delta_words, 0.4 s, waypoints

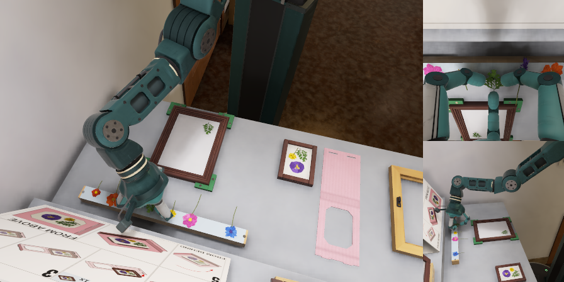R -136 677 268, 1 100 3, -70 -2 71, 28, tips 0 -23 136, 19 11 136, -19 11 136. Base. Camera 714, 0 84 55, 100 0 0

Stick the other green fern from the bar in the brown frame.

R up 14 away 1 tipaway 0 close 15t500502500i498499499m503498499 B500500500
